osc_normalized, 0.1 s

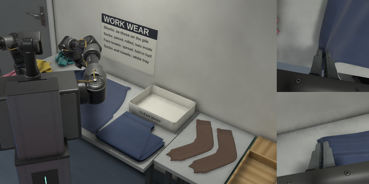R 744 -338 802, 41 -54 -74, -80 -60 0, 5. L 593 55 825, 8 -11 -99, -80 -60 0, 6. Base. Camera -1174 -41 1847, 80 -28 -54, -29 -95 5

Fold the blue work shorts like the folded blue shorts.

[-0.019, -0.011, 0.040, -0.014, -0.010, 0.000, 1.00, -0.028, -0.019, 0.071, 0.000, 0.000, 0.000, 0.86, 0.000, 0.000, 0.000]
